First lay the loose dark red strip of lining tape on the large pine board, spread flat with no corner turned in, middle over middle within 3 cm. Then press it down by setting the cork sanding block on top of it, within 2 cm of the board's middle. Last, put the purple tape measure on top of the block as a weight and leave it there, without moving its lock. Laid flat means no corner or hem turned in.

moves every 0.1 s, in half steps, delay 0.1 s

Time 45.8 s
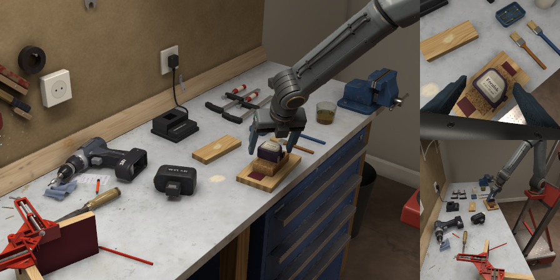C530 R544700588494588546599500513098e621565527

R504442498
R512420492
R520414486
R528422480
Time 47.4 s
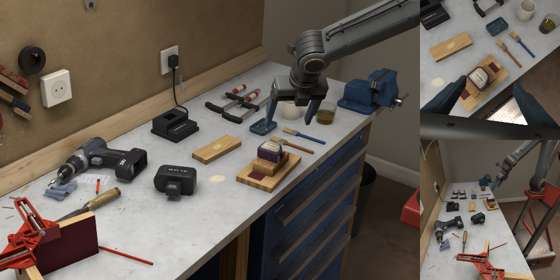C530 R553674582494588546599500513098e646562517

hold
hold
hold
hold
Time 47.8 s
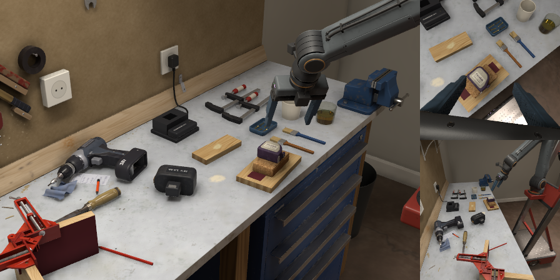C530 R553674582494588546599500513098e646562517

done
